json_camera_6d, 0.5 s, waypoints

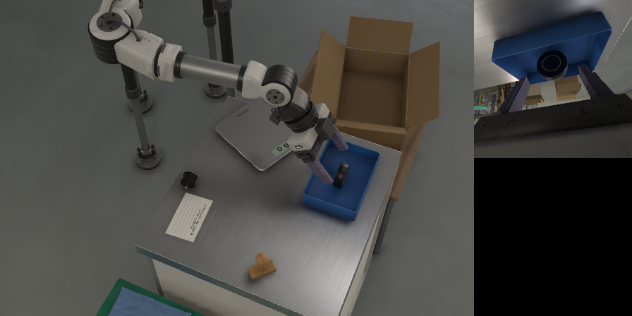R 207 8 1331, 56 67 49, 43 -74 52, 85. Camera 1885, -4 -59 -80
{"arm": {"position": [0.207, 0.008, 1.331], "rotation": [-0.708, 0.083, 0.701, 0.430, -0.737, 0.522], "gripper": 0.085}}

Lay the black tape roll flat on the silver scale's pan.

{"arm": {"position": [0.220, 0.033, 1.357], "rotation": [-0.707, 0.083, 0.702, 0.431, -0.736, 0.522], "gripper": 0.053}}
